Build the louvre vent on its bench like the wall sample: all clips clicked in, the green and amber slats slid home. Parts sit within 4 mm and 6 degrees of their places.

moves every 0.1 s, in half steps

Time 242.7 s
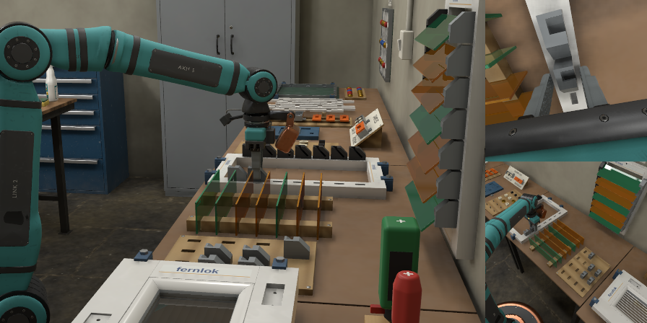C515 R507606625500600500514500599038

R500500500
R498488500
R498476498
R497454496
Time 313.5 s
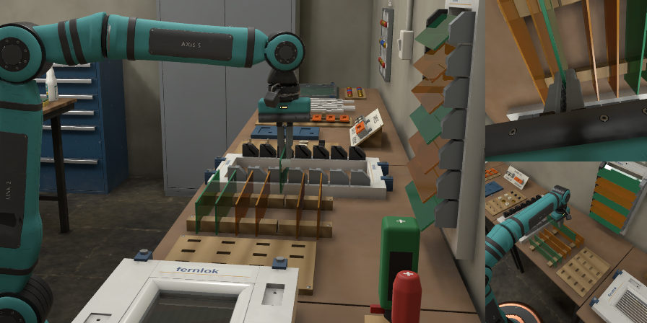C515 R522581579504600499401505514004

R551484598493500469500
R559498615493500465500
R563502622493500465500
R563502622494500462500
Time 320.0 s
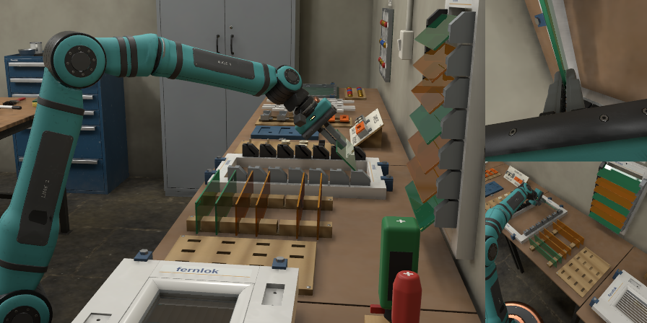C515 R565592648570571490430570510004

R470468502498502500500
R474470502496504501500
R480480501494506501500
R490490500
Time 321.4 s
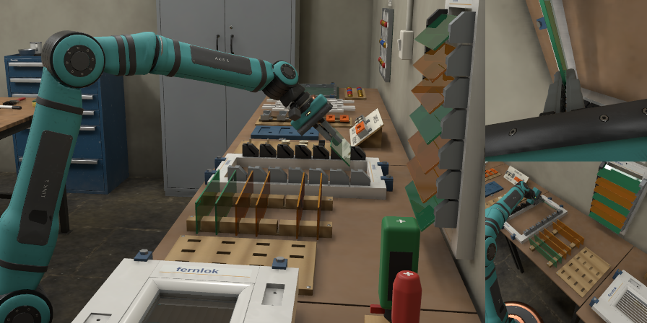C515 R562591649569571485429570510004

R504500501
R504502499
R506504497502498500500
R509506494504496499500
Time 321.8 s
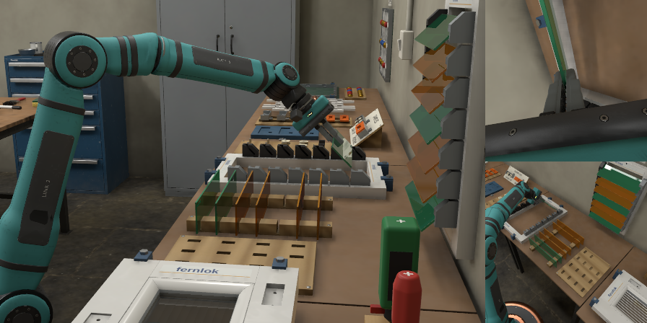C515 R563591649569571486430570510004

R511510490504496499500
R513512490502496500500
R507508493500498500500
R503506495
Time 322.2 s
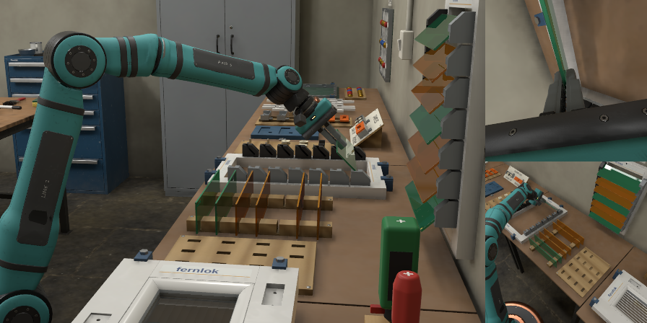C515 R565593648570571491430571511004

hold
hold
R491494497
R482484499
R472474500
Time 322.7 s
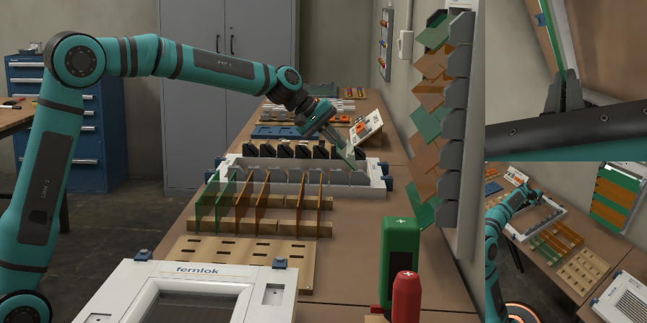C515 R565593648570571490430571510004

R468468503498502500500
R474470502496504501500
R480480501494506501500
R490488500
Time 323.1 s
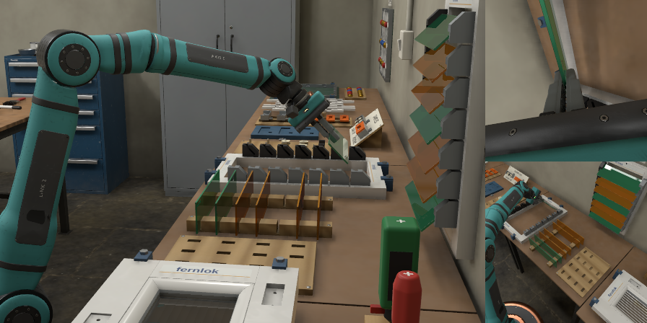C515 R560588649569571487429570510004

hold
hold
hold
hold
R506504497
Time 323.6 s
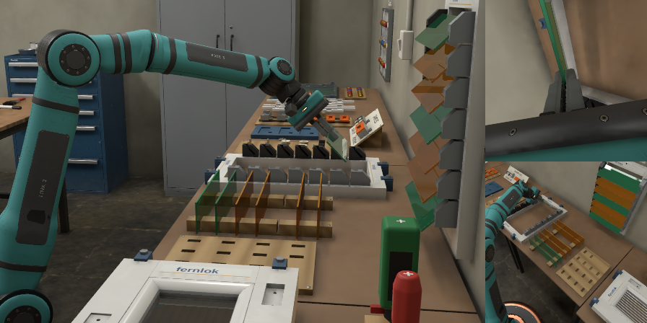C515 R560588649569571486429570510004

R512510496
R514512496
R512508496
R506504499
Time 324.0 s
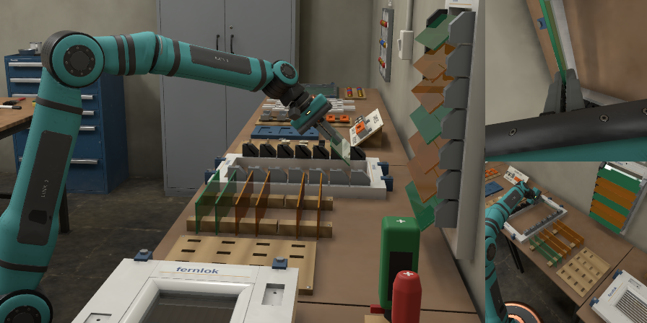C515 R562590649569571486429570510004

R505502503
R503502504
R504500501
R505504495502498498500
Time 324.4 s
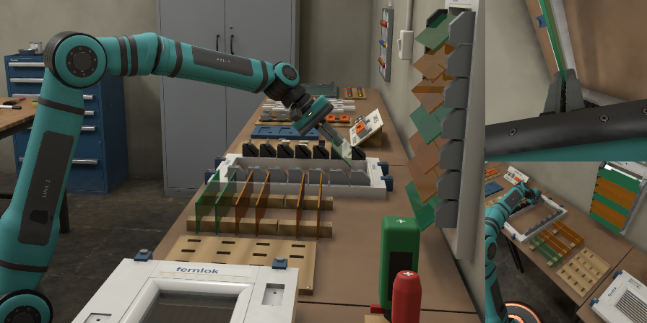C515 R563591650569571486429570510004

R509506493504496499500
R511510490504496499500
R513510490502496500500
R509510493
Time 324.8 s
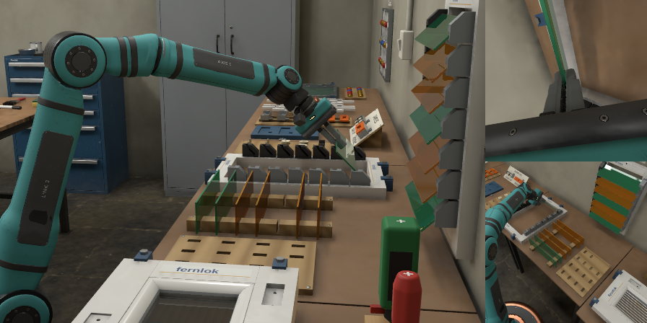C515 R565593649570571490430571511004

hold
R499504496496502503500
R499502496
hold
R497500496
R490492498
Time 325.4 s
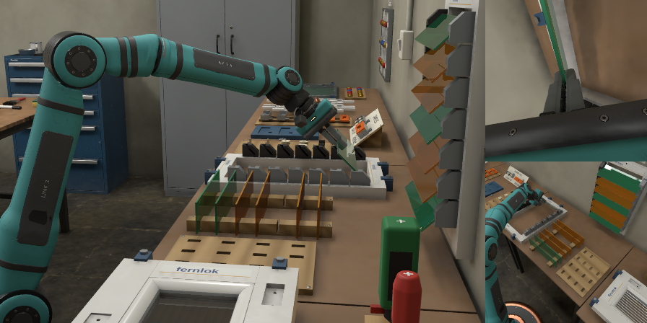C515 R566593648570571492430571511004

R482482499
R472474502
R470468502498502500500
R474472502496504501500
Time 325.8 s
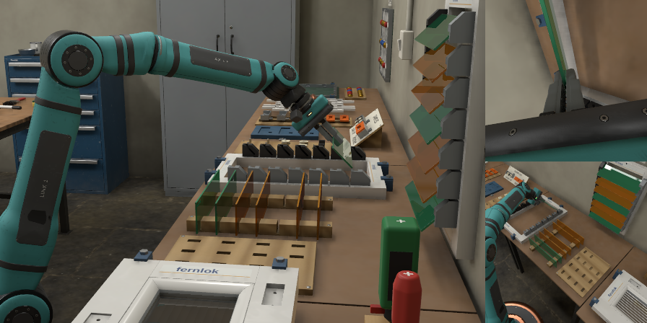C515 R562590649570571489430570510004

R480480501494506501500
hold
hold
R497494496
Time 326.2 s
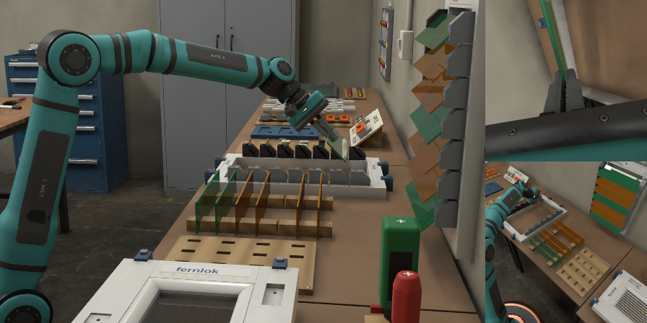C515 R560588649569571486429570510004

R497494496500500498500
hold
hold
R512508496498502500500
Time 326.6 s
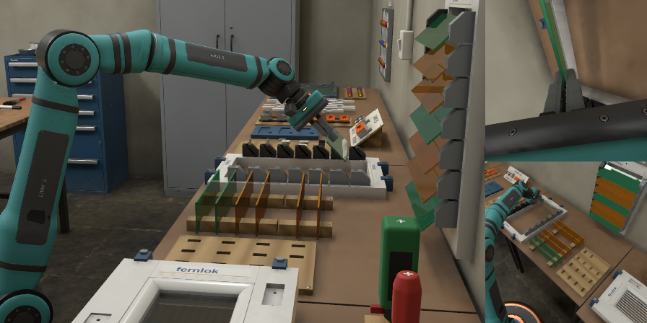C515 R560588649569571485430571510004

R523518494498504502500
R527522494
R518514497
R506504499
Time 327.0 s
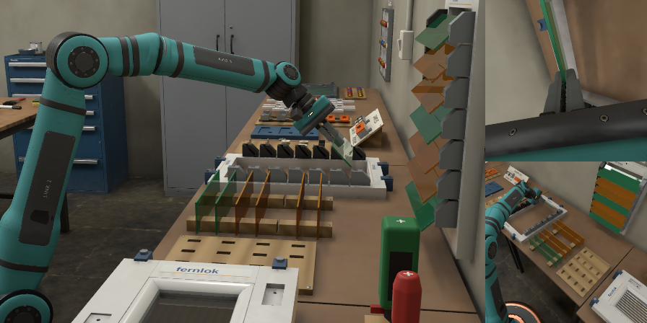C515 R564591649568571483429570511004

R503502504
R505502503
R506502499
R508504497502498498500
